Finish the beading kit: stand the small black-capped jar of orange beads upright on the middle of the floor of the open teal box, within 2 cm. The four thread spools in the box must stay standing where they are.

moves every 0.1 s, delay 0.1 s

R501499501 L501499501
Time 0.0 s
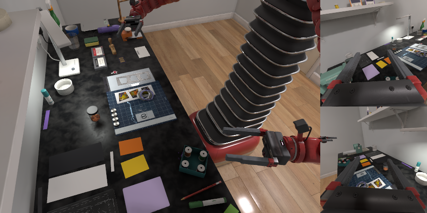C549 R459618462482507402403516519080e518596532 L543616316401507515515512598080e628590348

R500494496501501500500 L503499500
R497487489502502499500 L505499499500499500500
R495478481504504499500 L509498496500498500500
R492472476506505499500 L512498494500497500500
R489468476507507500500e510481441 L515498492500496500500
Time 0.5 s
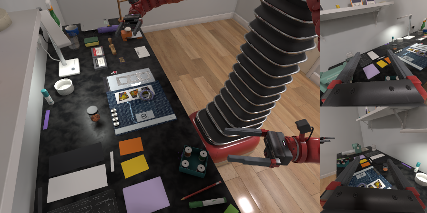C549 R458613456479511403404516522080e520593524 L545616315401507513514512598080e629590348

R486469478508509499500 L517499492500496500500e510501502
R488474478508509498500 L518499491500496500500e511500502
R490476477508509497500 L518499492500496500500e511500501
R489473473509510498500 L522498490500495500500e513501503
R487468468511511498500 L526498489500494501500e515502505
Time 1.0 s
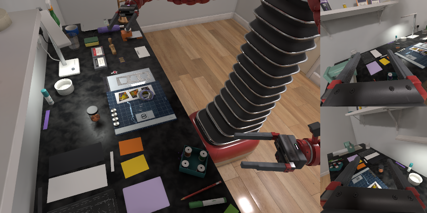C549 R453603448469522408407515534080e522585504 L552616311401507507508512599080e633590349

R485464462513513497500e505480445 L532499486500492500500e519502506
R483461458514514497500e502479448 L536499485500491500500e521502507
R481458456515515498500e498480450 L538499485500491500500e522501508
R480456455515515499500e494476453 L539498486500491500500e522501508
R481455454514515499500e491470455 L538498487499491500500e521501509
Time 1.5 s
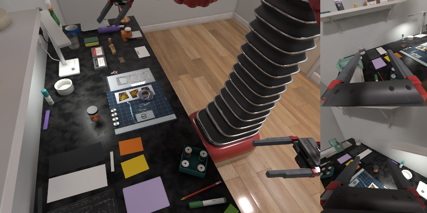C549 R446589433455542421416511554080e523577483 L565616305400507496497511599080e641591352

R481456455513514499500 L537498489499492500500
R483460458511512500500 L533499491500493500500
R485465463509510500500 L529499493500494500500
R488471468507507500500 L523498495500495500500
R490476473505505500500 L517498497499496501500
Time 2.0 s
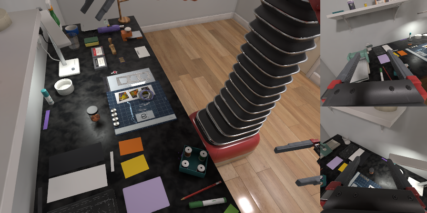C549 R437573414444556440428502569080e517560465 L580616300402508484485512598080e650591356

R493481480 L511498499500497501500
R496488489 L506498500
R500494495500500501500
R501498499
hold
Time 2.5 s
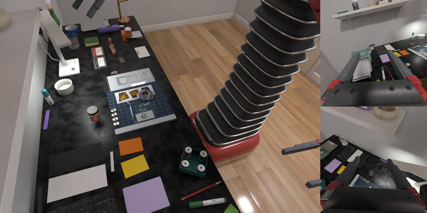C549 R435568408442558443430500571080e514555463 L583616299402507482483511598080e651592357

hold
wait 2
R502497502 L501497502
L501497503
R502497502
hold
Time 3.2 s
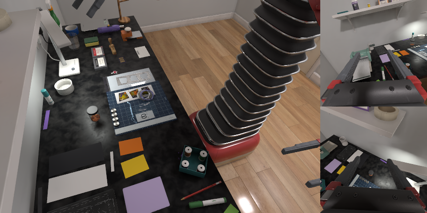C549 R436568408442557442430500571080e515555463 L583616299402507482483511598080e651592358

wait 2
R501500501 L500500501
R501503501e499504500 L500502501e502501498
R501507502e499509500 L501507501e502506498
R501512502e499514500 L501511501e501511499
R500516502e499518500 L501516501e500517500
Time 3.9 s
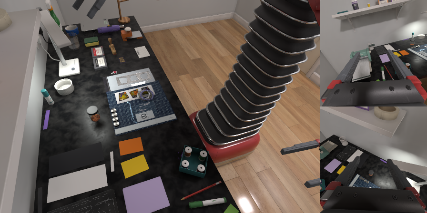C549 R436569408442558442430500571080e515556463 L583617299402507482483511598080e651593358

R500521501e500521500 L501520501e499521500
R501525501e501524500 L501524502e499525499
R501526501e501525500 L501525501e499526499
R501527502e501527500 L500527501e499527499
R501526502e500527500 L500526501e499527499
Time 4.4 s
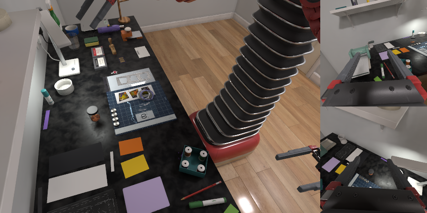C549 R436578408442557442430500571080e515565463 L583626299402507482483511598080e651602357

R501525502e500526500 L501525501e499526500
R501523501e500524500 L501522501e500524500
R501523501e499524500 L501522502e500524500
R501522501e499523500 L501522502e500524500
R501522501e499523500 L501522501e500524500
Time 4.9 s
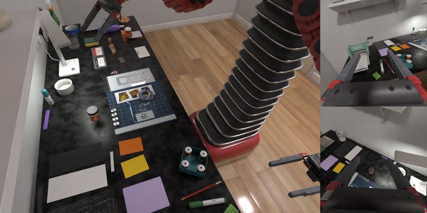C549 R436590408442557442430500571080e515576463 L583637299402507482483511598080e651612357

R501523501e500524501 L501523501e500525499
R501525502e500526501 L500525501e499526499
R501523502e499525501 L501523501e500525500
R500524502e499526500 L500524501e499526500
R500524501e499526500 L501523501e500525500
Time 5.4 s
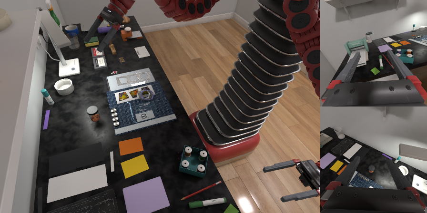C549 R436600408442557442430500571080e515587463 L583648299402507482483511598080e651623357

R500525501e500526500 L501524502e499526500
R501522501e500524500 L501522501e500523500
R501522501e500523500 L500522501e500523500
R501522502e500524500 L500523501e500524499
R501524502e500525501 L501523502e499525500
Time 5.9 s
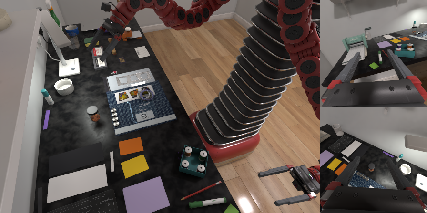C549 R436610408442557442430500571080e515597463 L583658299402507482483511598080e651633357

R501522502e500523501 L501522501e500524500
R501524501e500525500 L501523501e500525500
R501524501e499525500 L500524501e500525499
R500524501e499526500 L500524501e499525500
R500523501e500524500 L500523501e499524500
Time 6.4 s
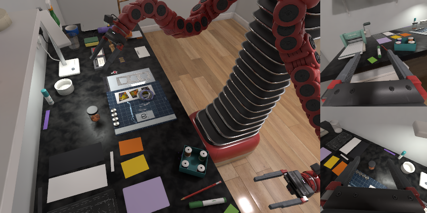C549 R436621408442557442430500571080e515608463 L583669299402507482483511598080e651644357

R501521501e500522500 L501521501e500523500
R501523501e501523500 L501522501e500524500
R501522502e500524501 L501522501e500524500
R500524502e499525501 L500524501e500525500
R500524502e499526501 L500524501e500525500
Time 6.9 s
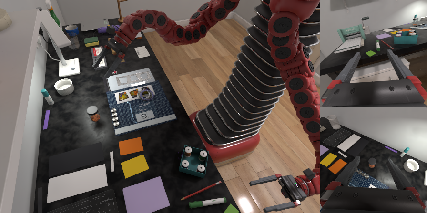C549 R436631408442557442430500571080e515618463 L583679299402507482483511598080e651654357

R501526501e500527500 L500525501e500526500
R501526501e500527500 L501525501e500527500
R501526501e500527500 L501525501e499527500
R500523501e499525500 L501523501e499525500
R501522501e500523500 L500522501e499523500
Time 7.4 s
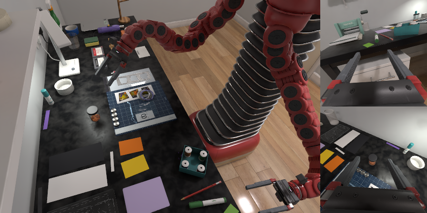C549 R436642408442557442430500571080e515629463 L583690299402507482483511598080e651665357

R501521501e500523500 L500522501e500523500
R501523501e500524500 L500523501e500524500
R500523501e499524501 L501522501e500524500
R500521501e499522501 L501519501e500522500
R501516501e499519501 L501516501e501519501
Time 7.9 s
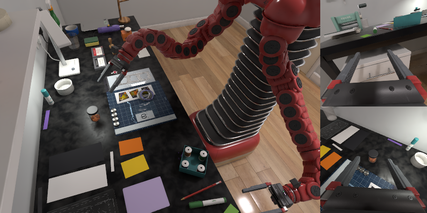C549 R436652408442557442430500571080e515639463 L583700299402507482483511598080e651675357

R501511502e499515500 L500511501e501515501
R501507502 L500507501
hold
R500500501
hold
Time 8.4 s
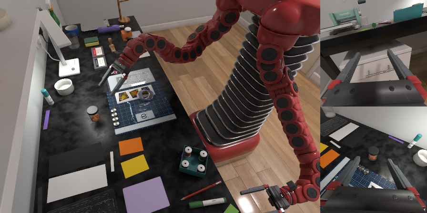C549 R436658408442557442430500571080e514645463 L583705299402507482483511598080e651681357

hold
hold
R495505496
R489510490
R483517483
